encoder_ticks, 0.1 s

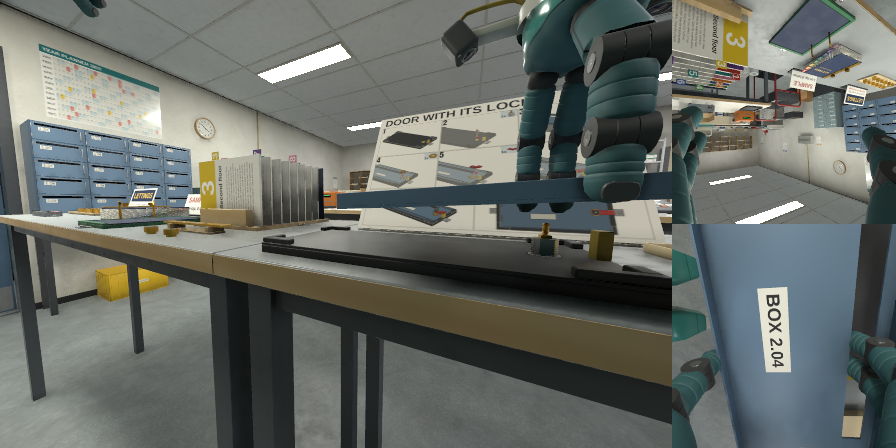R joints 131 42 -71 106 112 -94 89, 386 21 71, -7 0 -100, 99 10 -7, 99, tips 0 -59 146, 12 57 147, -12 57 147. L joints 167 34 51 125 88 98 -14, 207 578 335, 65 58 -50, -63 78 8, 126, tips 0 75 145, 12 -74 147, -12 -74 147. Torso joints 355. Base. Camera 166 54 60, 81 58 -9, 58 -81 0
3544,2526,1236,3258,3325,982,3064,99,0,-59,146,12,57,147,-12,57,147,3951,2434,2628,3475,3052,3163,1883,126,0,75,145,12,-74,147,-12,-74,147,355,0,0,2048

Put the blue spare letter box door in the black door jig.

3560,2462,1230,3190,3301,984,3059,84,0,-41,147,12,43,148,-12,43,148,3951,2435,2628,3475,3052,3163,1882,126,0,75,145,12,-74,147,-12,-74,147,355,0,0,2048
